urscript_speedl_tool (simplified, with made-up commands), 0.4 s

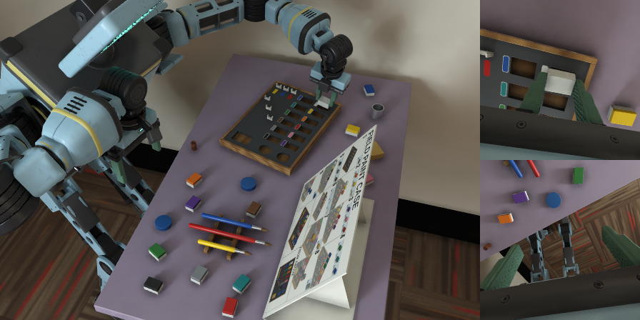R -236 826 808, 0 100 0, -54 0 -84, 110. L 260 1007 1253, -1 98 18, 84 11 -53, 37. Base. Camera 1060, -1 71 70, 100 1 0

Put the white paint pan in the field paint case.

right: speedl(in_tool([0.000, 0.000, 0.000, 0.00, 0.00, 0.00]), a=5)
right: rq_move(0)
left: speedl(in_tool([-0.003, 0.000, 0.022, 0.00, 0.00, 0.00]), a=5)
left: rq_move(255)
set_base([0.000, 0.000, 0.000])
